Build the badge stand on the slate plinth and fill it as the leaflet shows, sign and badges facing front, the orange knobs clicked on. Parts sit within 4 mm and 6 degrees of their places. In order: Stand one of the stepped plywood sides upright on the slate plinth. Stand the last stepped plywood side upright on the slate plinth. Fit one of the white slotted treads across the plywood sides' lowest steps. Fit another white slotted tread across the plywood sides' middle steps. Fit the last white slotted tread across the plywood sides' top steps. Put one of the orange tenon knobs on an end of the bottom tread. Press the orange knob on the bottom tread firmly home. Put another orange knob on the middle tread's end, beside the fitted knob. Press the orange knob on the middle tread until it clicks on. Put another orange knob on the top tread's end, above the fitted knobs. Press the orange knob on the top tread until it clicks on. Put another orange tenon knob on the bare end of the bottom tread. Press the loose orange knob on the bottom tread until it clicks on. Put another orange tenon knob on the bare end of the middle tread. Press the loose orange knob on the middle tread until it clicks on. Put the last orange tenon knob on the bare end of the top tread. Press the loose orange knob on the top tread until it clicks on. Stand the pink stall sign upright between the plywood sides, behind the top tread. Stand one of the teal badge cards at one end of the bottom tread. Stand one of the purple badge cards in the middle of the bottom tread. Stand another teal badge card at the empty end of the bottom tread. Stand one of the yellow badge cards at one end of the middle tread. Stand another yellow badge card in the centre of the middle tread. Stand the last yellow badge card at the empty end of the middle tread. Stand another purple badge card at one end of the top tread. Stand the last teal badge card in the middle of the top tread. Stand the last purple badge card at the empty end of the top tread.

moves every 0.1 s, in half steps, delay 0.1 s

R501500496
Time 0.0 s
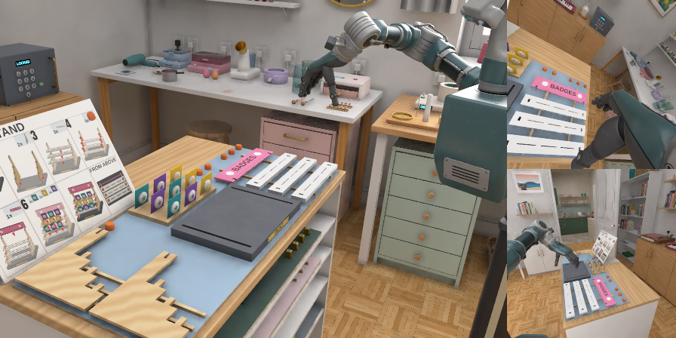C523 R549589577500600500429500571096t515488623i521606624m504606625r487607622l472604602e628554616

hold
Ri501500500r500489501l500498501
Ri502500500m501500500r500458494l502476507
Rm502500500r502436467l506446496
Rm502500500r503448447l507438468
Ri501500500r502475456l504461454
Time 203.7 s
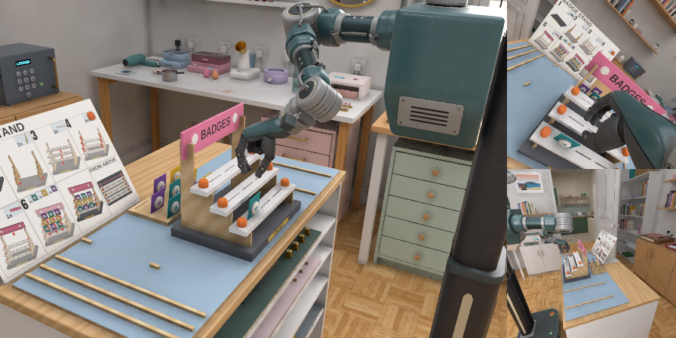C523 R502604493488599507411487543016t515531625i524562625m506562626r490541566l478540559e536533560

R448416539495500493500e542438539
R446420539495502493500e539444534
R441422542496502491500e537452527
R436434545496500491500
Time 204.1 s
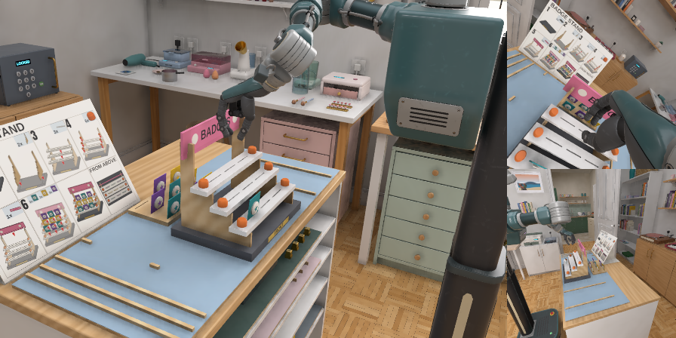C523 R491586502495600503411494544016t515531625i524562625m506562626r490540566l479539560e545520567

R433454548495500493500
R431478552495500493500
R426502555496500491500e500508502
R424524554496500491500
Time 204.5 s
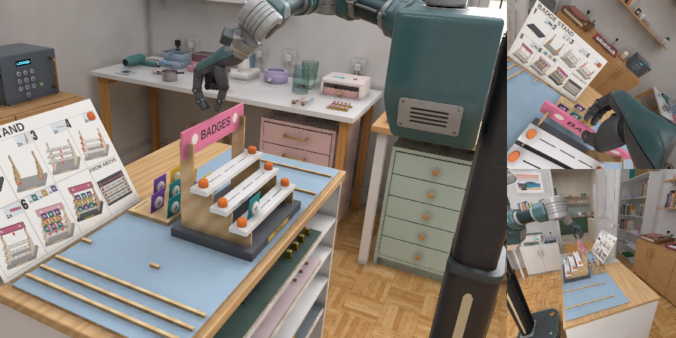C523 R476578514502600499410502544016t515531625i524562625m506562626r490540566l479539560e547519569

R428544553496502491500
R435562549496502491500
R443572544495500493500
R448580539497500493500e477546482
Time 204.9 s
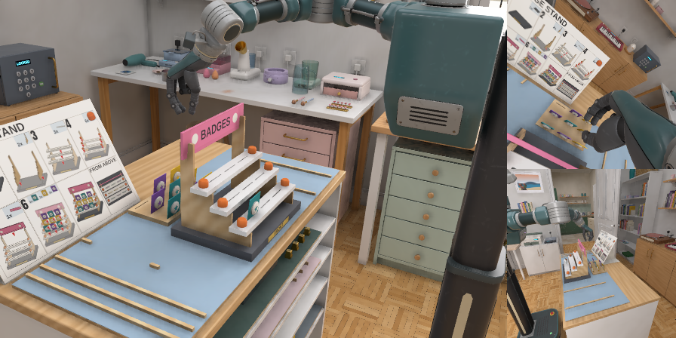C523 R461588525510599496411511545016t515531625i524562625m506562626r490540566l479539560e544528567

R452584538497500493500e474548478
R453584536497500495500e473548473
R453586536497502495500
R455586535497502493500
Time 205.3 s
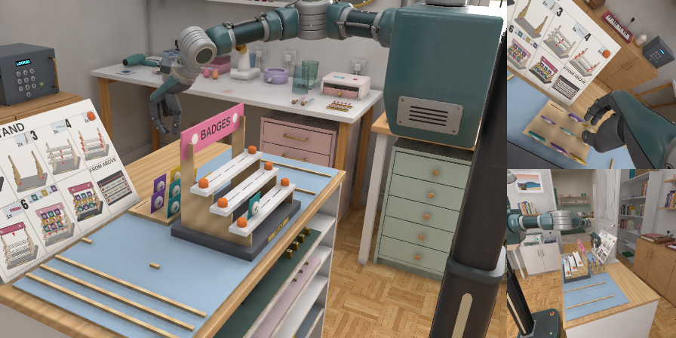C523 R450606534515599492412517544016t515531625i524562625m506562626r490540566l479539560e538538561

R460588532497500493500
R470584524499500496500
R485576511
R498560500500500500500
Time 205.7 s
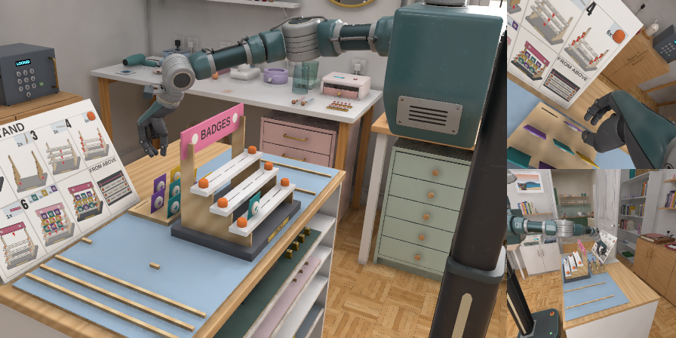C523 R441624541520597490413522544016t515531625i524562625m506562626r490540566l479539560e533550552

R505540495
R506520493
R505508495
hold
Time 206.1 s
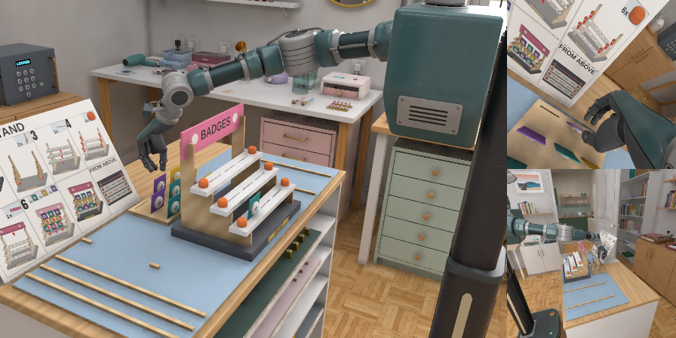C523 R442631541520597490413522544016t515531625i524562625m506562626r490540566l479539560e533553551

hold
hold
R503504495
R505512495
R508522494
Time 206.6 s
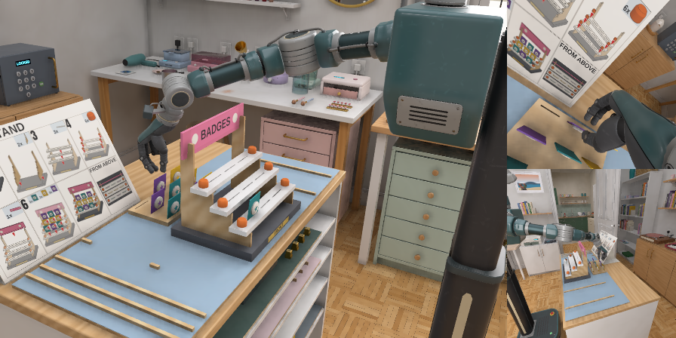C523 R442632541520597490413522544016t515531625i524562625m506562626r490540566l479539560e533554551

R508526494502500500500
R508524494e496508491
R505516495
R503506497
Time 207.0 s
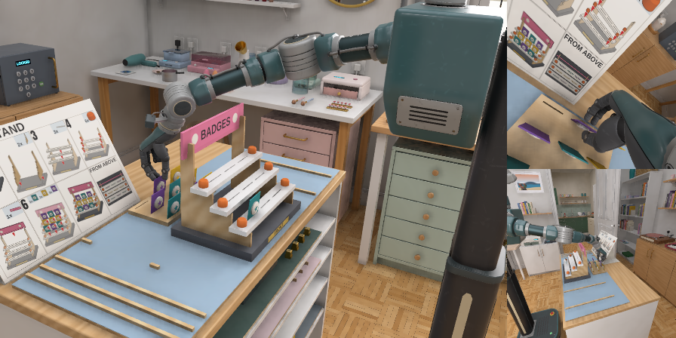C523 R443638540520598491413522544016t515531625i524562625m506562626r490540566l479539560e533556550

hold
hold
Rt500504500i500497500m500497500
Rt500506500i500495500m500495500
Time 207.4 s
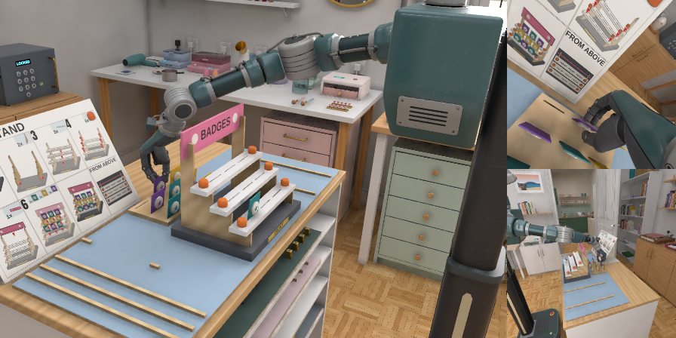C523 R443638540520598491413522544015t515532625i524562626m506562626r490540566l479539560e533556550

Rt500506500i500495500m500495500
Rt500506500i500494500m500494500
Rt500505500i500494500m500494500
Rt500506500i500494500m500494500
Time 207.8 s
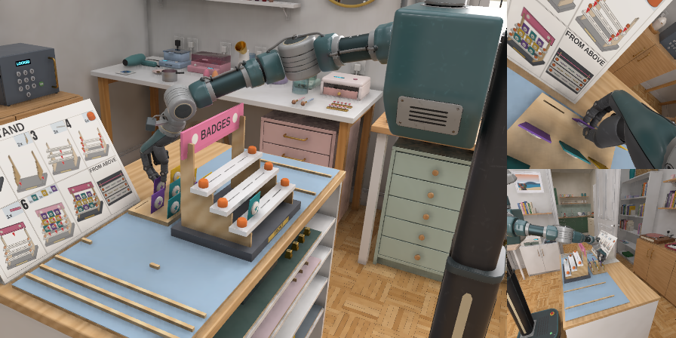C523 R443638540520598491413522544001t515539625i524555626m506556626r490540566l479539560e533556550

Rt500503499i499498499m500498499
Rt501509496i498496498m500496497r500500498l500501498
Rt502514494i498494497m500494496r500500497l501500497
Rt502514494i498493497m499493496
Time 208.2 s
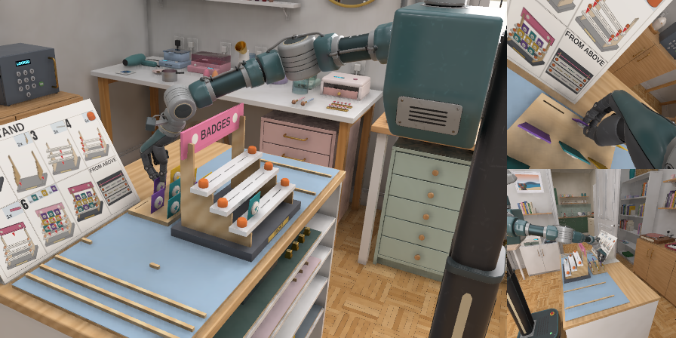C523 R443638540520598491413522544000t515541624i524555626m507555626r490540565l479539558e533556550

Ri498492497m499492496r500500497l501500497
Rr500500497
Rl500500497
R502492498r500500497l500500498
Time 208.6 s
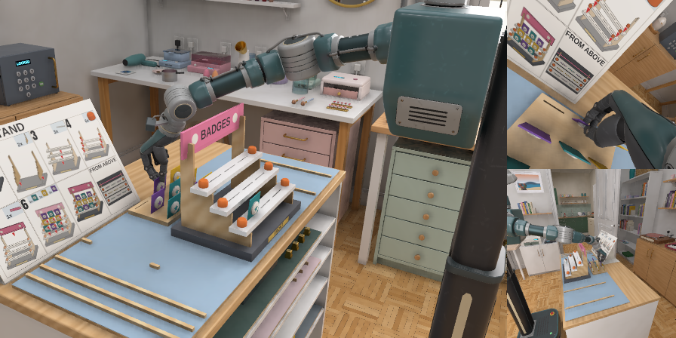C523 R443639540520598491413522544000t515541624i523554626m506554625r491540561l479539555e533556550

R502482498
R500464498i499493497r500500497l500501498
R498444498
R505424495
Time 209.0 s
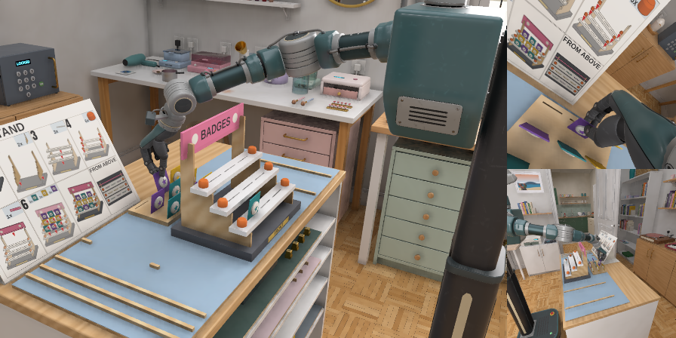C523 R443631540519598491413522544000t515542623i524554625m506554625r491540558l479540553e533552552

R517410488502500502500t501512496r499501499l500501499
R529402482503500505500e519436541
R540400476503500505500
R546402471503500505500r500501499l500501499
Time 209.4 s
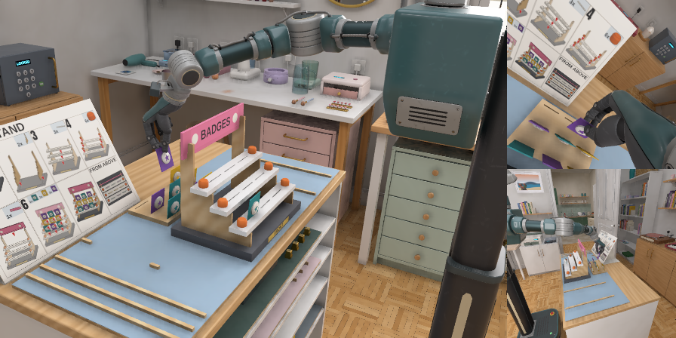C523 R449611538516598493412518545000t515542624i524554625m506554625r490541557l479541552e538539562

R548406472505500505500
R548406472505500505500
R549404472503500505500r500502499e528446523
R551406473505498505500e532442522
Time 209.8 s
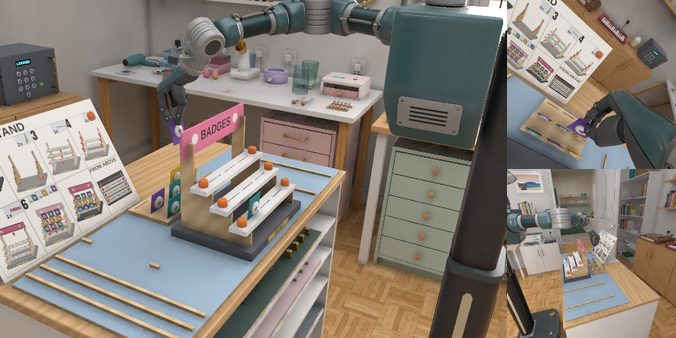C523 R459591532511599496412512545000t515542624i524554625m506554625r490542556l478542551e545528569

R554408471505498505500e531444517
R559414468505500505500
R564420463505500505500
R566436462507498506500
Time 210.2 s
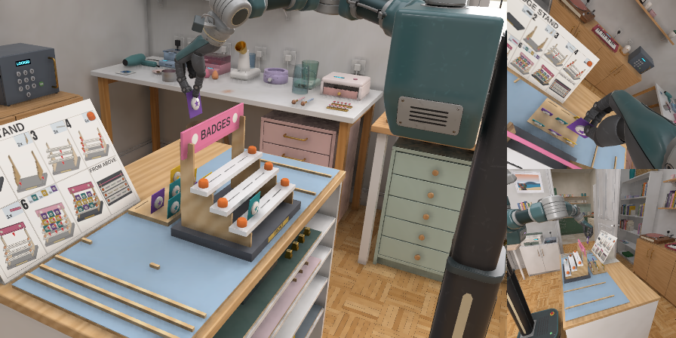C523 R471572527506600500411505545000t515542624i524554625m506554625r490543556l478542551e552517572

R568458462507500506500
R568488462507500506500e517480506
R563514465507500506500
R563542465507500504500
